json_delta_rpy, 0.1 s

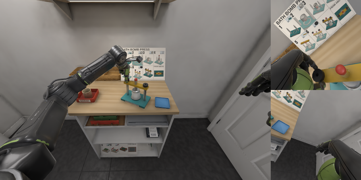R 390 -232 303, 0 0 -100, 100 0 0, 96, tips 15 -12 123, 21 106 124, 4 106 125, -13 107 122, -28 104 102. L 638 257 157, -1 0 -100, -98 -22 0, 21, tips 19 -22 124, 15 -71 126, 6 -43 65, -10 -40 58, -22 -40 52. Camera 106 26 497, 76 24 -60, 30 -95 0

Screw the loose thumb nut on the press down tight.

{"left": {"grip": 0.56, "thumb": {"thumb_x": -0.8, "thumb_y": 7.5, "thumb_z": 0.0}, "index": {"index_x": 0.2, "index_y": -7.8, "index_z": -0.5}, "middle": {"middle_x": 0.0, "middle_y": 0.1, "middle_z": 2.0}, "ring": {"ring_x": 0.0, "ring_y": 0.2, "ring_z": 1.1}, "little": {"little_x": 0.5, "little_y": 0.6, "little_z": 1.1}}}
